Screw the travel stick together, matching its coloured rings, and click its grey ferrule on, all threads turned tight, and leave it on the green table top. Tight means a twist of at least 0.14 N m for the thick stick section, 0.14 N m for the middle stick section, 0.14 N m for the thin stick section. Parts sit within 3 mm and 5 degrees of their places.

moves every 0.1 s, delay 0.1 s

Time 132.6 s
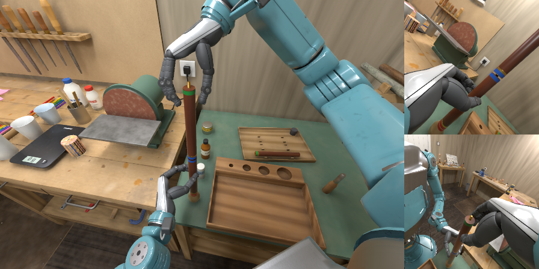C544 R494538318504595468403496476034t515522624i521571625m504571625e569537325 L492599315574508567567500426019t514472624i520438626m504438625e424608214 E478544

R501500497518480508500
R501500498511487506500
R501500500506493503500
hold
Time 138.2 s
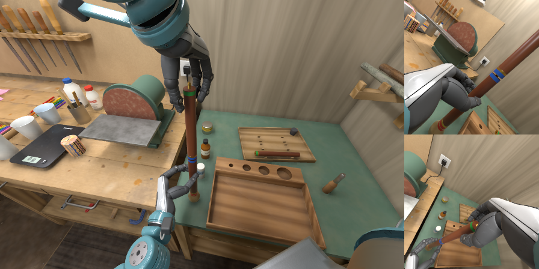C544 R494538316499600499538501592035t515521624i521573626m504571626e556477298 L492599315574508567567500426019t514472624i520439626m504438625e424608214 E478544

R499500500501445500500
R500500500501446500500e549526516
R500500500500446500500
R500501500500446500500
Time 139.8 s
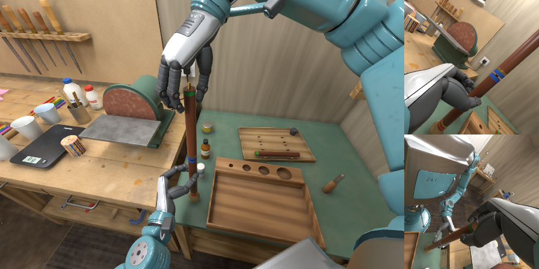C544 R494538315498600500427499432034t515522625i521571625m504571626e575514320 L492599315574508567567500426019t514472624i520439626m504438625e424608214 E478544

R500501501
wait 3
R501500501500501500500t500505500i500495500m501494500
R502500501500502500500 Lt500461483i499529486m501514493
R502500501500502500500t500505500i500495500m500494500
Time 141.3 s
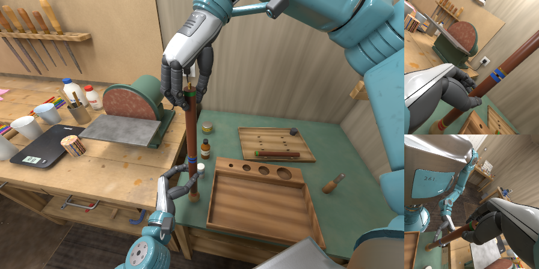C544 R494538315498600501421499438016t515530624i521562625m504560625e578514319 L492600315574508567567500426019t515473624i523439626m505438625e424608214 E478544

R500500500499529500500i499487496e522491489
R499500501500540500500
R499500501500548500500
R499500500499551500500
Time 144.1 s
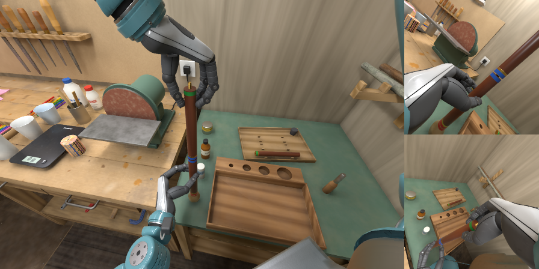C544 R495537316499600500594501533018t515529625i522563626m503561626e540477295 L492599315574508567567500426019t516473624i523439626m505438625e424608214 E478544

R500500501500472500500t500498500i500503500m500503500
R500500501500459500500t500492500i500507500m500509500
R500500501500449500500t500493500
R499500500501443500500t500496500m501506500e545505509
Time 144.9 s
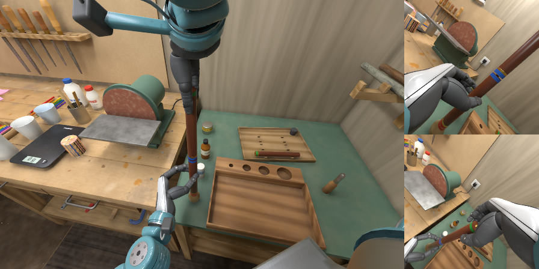C544 R494538316499600500489499599034t515522625i522571626m504572626e567480301 L492600315574508567567500426019t516473624i523439626m505438625e424608214 E478544

R500500500501443500500e545538515
R500501500501443500500
R501501499501444499500
R501501500501445499500
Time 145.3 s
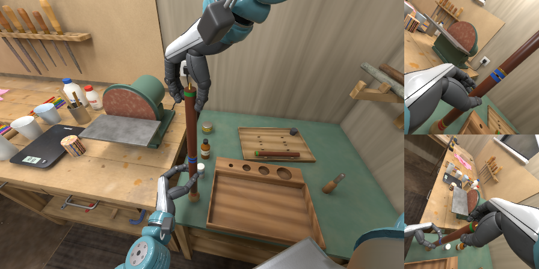C544 R494538315499600501413499550034t515522625i522571626m504572626e588500309 L492600315574509567567500426019t516473624i523439626m505438625e424608214 E478544

R500500501500445500500e501528514 Lt501460482i496528486m500513494
R500500501500443500500
R500500500501443500500
R500501500501451500500
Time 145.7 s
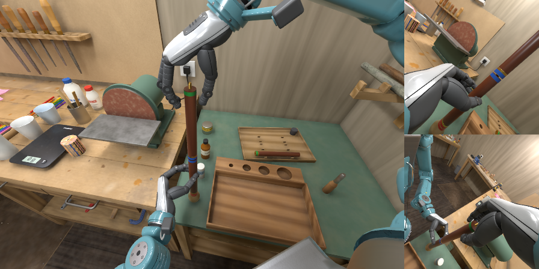C544 R494537315499600501404499471034t515522625i522571626m504572626e584511316 L492599315574509567567500426019t516473624i523439626m504438625e424608214 E478544

R500501500501463500500e475507512
R500500500501478500500
L500502500
hold
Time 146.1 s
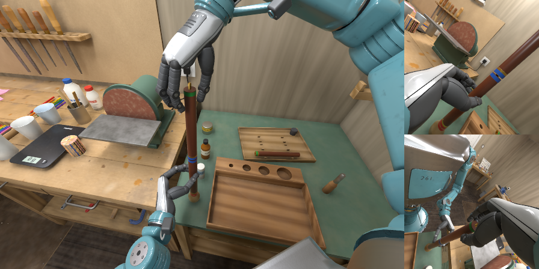C544 R494538315498600501421499439034t515522625i522571626m504572626e577514319 L492600315574508567567500426019t516473624i523439626m504438625e424608214 E478544

R501501500500500500500
hold
R500500501
hold
hold
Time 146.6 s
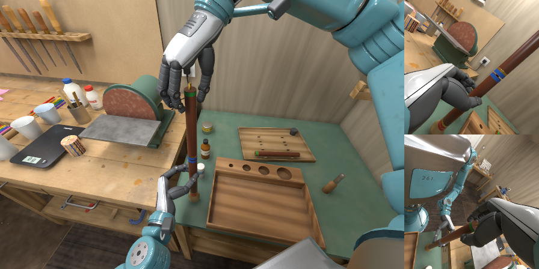C544 R494538316498600501421499438034t515522625i522571626m504572626e577514319 L492600315574508567567500426019t516473624i523439626m504438625e424608214 E478544

R500500500500501499500t500502500i499498500m500497500
R500500499500502499500t500506500i499494500m500494500
hold
R500501500500501500500t500505500i500494500m500494500
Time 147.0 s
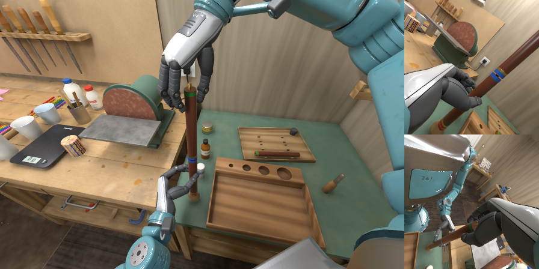C544 R494538315499600501420500440025t515527625i521566626m504567626e578513319 L492600315574508567567500426019t516473624i523439626m504438625e424608214 E478544

Rt500505500i500494500m500494500
R500500501499501500500t500499500i500494500m500494500
Rt500499500m500494500
R500500501500502500500t500506499i500496499m500498499
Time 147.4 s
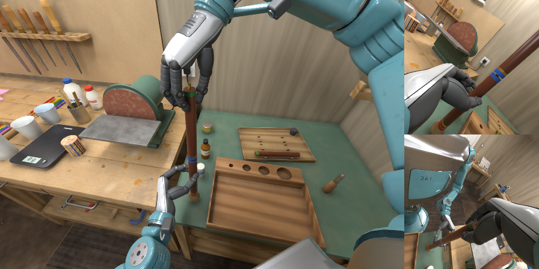C544 R494538315499600500419499441019t515527625i521561626m504561626e578513319 L492600315574508567567500426019t516473624i523439626m504438625e424608214 E478544

R500500500500505500500t501516496i500493497m500498498
R500500500500509500500t502524493i500489496m500496497
R499500500500519500500t503523492i499487495m500493497
R500500501500530500500i499486495m500492497e520491489
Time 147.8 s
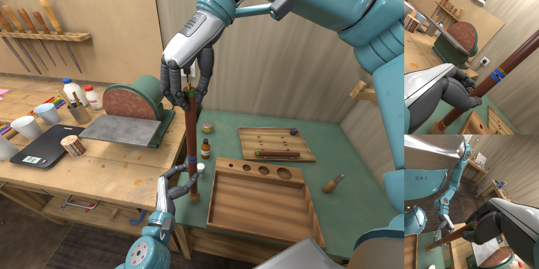C544 R494538315499600501411499454015t514531624i522560626m504561625e581513318 L492600315574508567567500426019t516473624i523439626m504438625e424608214 E478544

R500500501499542500500
R500500501499550501500
R499500500499554501500e514474481
R499500500499554501500
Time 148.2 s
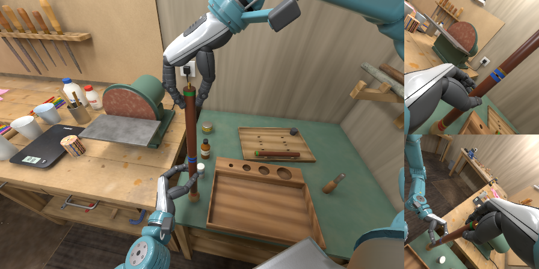C544 R494538315499600500401499511015t514531624i522560626m504561625e588508313 L492600315574508567567500426019t516473624i523439626m504438625e424608214 E478544

R499500500499554500500
R499500501499556500500e478461485
R499500502499558501500
R500500502499559501500
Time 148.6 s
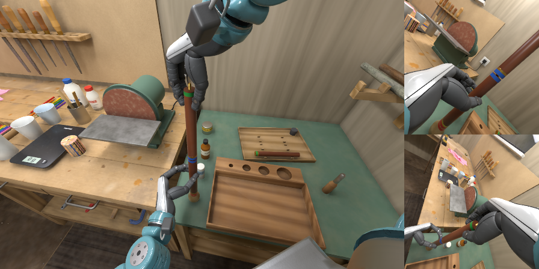C544 R494538316499600500448499585015t514531624i522560626m504561625e581489304 L492600315574508567567500426019t516473624i523439626m504438625e424608214 E478544

R500500501499559501500e450464483
R500500501499559500500
R500500501499559500500e446477482
R500500501499559501500
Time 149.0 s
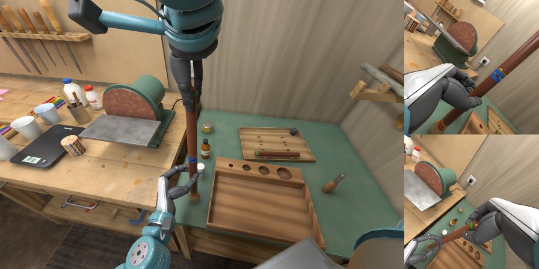C544 R494538316498600500521500598015t514531624i522560626m504561625e565479299 L492600315574508567567500426019t516473624i523439626m504438625e424608214 E478544

R501500500499559501500
R501500500499558500500t504521493e458499492
R500500500499551500500
R500500500499539500500
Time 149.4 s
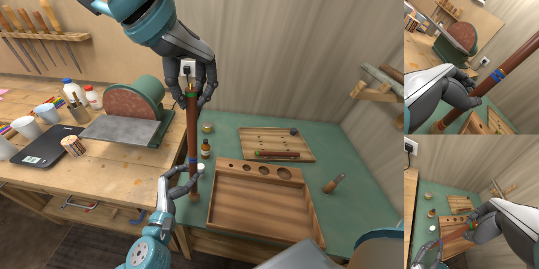C544 R495538316498600501591502541015t515531624i522560626m504561625e542476294 L492599315574508567567500426019t516473624i523439626m504438625e424608214 E478544

R501500500500524500500
R501500500500510500500
R500500500
hold
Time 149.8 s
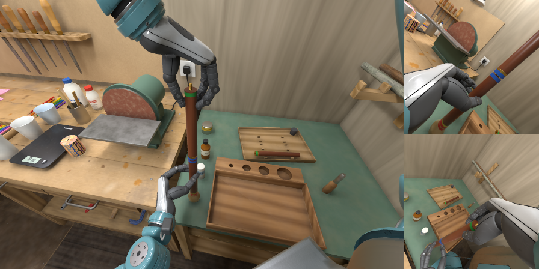C544 R495538316498600501598502520015t515531624i522560626m504560625e539477294 L492599315574508567567500426019t516473624i523439626m504438625e424608214 E478544

hold
R500500501500499500500t502510498i499493498m500497499
R500500500500497500500t500499500i500501500m500501500
R500500500500495500500
R500500500500493500500t500499500i500502500m500502500
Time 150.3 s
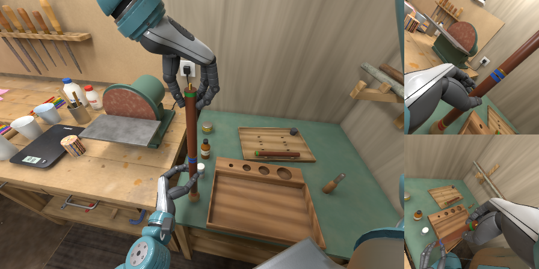C544 R495538316498600501597502523017t515529625i522562626m504561626e539477294 L492600315574508567567500426019t516473624i523439626m504438625e424608214 E478544

R500500501500487500500t500499500i500502500m500502500
R499500501500477500500t500497500i500503500m500503500 Li497529485
R499500501500466500500t500492500i500509500m500509500e519495499
R500500501501455500500t500493500i499508500
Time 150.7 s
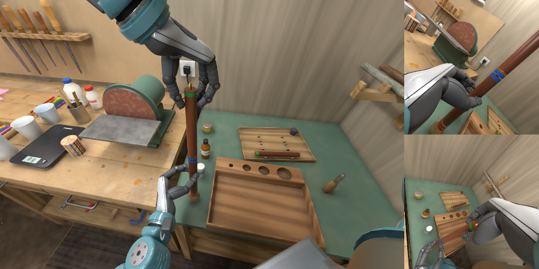C544 R495538316498600500584502554026t515525625i522566626m504566626e544476294 L492599315574508567567500426019t516473624i521439626m504438625e424608214 E478544

R500500501501449500500t500497500
R499500501501448500500
R499500501501448500500e544510511
R499500500501447500500
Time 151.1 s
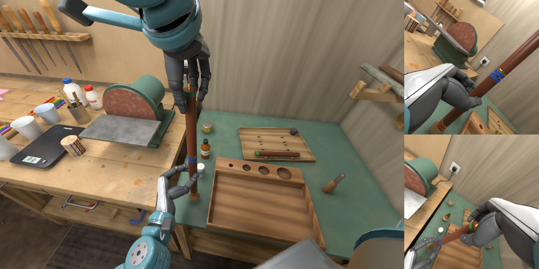C544 R494538316498600500533500595035t515522625i521572626m504572626e556477297 L492599315574508567567500426019t515473624i521439626m504438625e424608214 E478544

R500500499501447500500
R500501500501448500500m501500500e547530515
R500501500501448499500
R500500499501447499500
